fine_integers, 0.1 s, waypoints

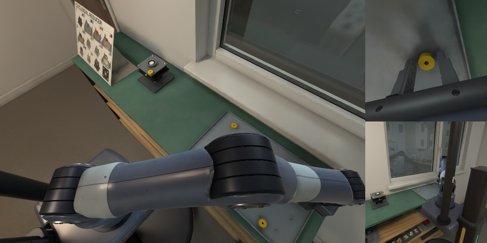R 504 -430 20, 0 0 -100, -8 -100 0, 35. Base. Camera 207 -234 691, 32 40 -86, 70 -71 -7
50379,-42972,2044,-31386,1251,-10,3521,0,0,0

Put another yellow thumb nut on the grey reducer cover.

50381,-42966,2089,-31424,1291,87,21,55,17,-1
